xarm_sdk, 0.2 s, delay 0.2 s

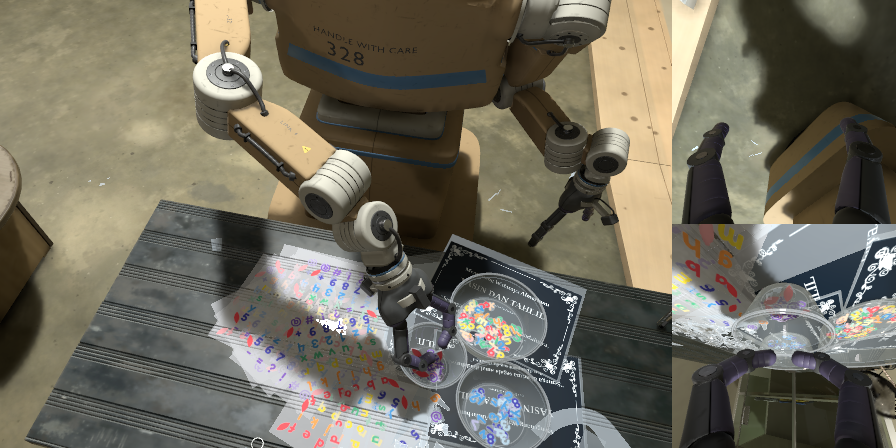R 558 175 461, 34 58 -74, -87 50 0, 15, tips 0 -16 130, 0 16 131. L 139 420 294, 0 0 -100, 64 -77 0, 126, tips 0 75 146, 0 -74 147. Camera 870 95 1180, -58 -14 -81, -23 97 -1
right.set_servo_cartesian([557.6, 175.0, 461.1, -179.6, 42.0, -119.8])
right.set_gripper_position(103)
right.move_thumb(0.0, -16.3, 130.1)
right.move_index(0.0, 15.6, 130.7)
left.set_servo_cartesian([139.2, 419.9, 293.7, 180.0, 0.3, 39.9])
left.set_gripper_position(850)
left.move_thumb(0.0, 74.6, 146.0)
left.move_index(0.0, -74.0, 146.5)

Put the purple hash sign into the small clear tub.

right.set_servo_cartesian([547.3, 156.8, 527.4, -179.7, 41.9, -119.8])
right.set_gripper_position(240)
right.move_thumb(0.0, -26.4, 131.1)
right.move_index(0.0, 25.8, 130.7)
